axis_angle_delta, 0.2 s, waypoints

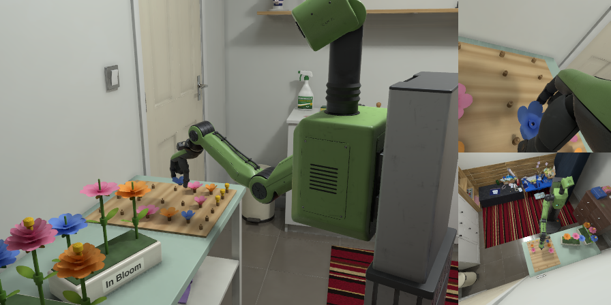R 715 -223 105, 2 7 -100, 96 -28 0, 35, tips 15 12 125, 15 80 125, 7 43 72, -10 41 64. Base. Camera -216 790 643, 55 -78 -30, -82 -57 -1

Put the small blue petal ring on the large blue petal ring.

position: 0.7 0.6 5.3; rotation: -0.04 0.10 0.99 1.2; gripper: 3.3; thumb: 0.0 0.2 0.0; index: 0.0 -0.1 0.0; middle: 0.0 0.0 0.0; ring: 0.0 0.0 0.0
base: 0.0 0.0 0.0
